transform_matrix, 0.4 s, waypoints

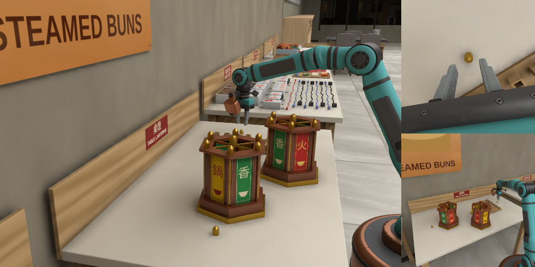R 848 -233 62, 0 0 -100, -93 37 0, 38. Camera 417 1602 580, 32 -90 -29, -94 -33 0
matrix: -0.375 -0.927 -0.004 0.848 -0.927 0.375 0.003 -0.233 -0.001 0.004 -1.000 0.062; gripper: 0.038

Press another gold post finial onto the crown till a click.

matrix: -0.373 -0.928 -0.002 0.849 -0.928 0.373 -0.002 -0.233 0.003 0.001 -1.000 0.055
